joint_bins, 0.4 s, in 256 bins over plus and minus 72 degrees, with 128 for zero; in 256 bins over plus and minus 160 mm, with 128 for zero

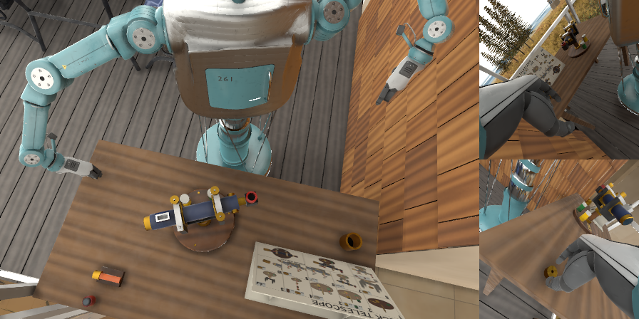R joints 26 75 -70 50 151 -65 -132, 258 -567 29, 0 0 -100, 31 95 0, 20, tips 15 23 125, 15 72 125, 6 44 74. L joints 66 140 -85 129 138 -49 -73, 171 460 305, 0 0 -100, -77 64 0, 33, tips 15 -14 124, 15 -80 125, 6 -44 74. Torso joints 403. Base. Camera 645 -72 1122, -34 6 -94, 10 99 2

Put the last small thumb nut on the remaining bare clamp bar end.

128 124 129 122 127 126 126 0 128 130 127 128 125 128 128 128 128 128 128 128 128 128 128 128 89 128 128 128 128 128 128 128 128 128 128 128 128 128
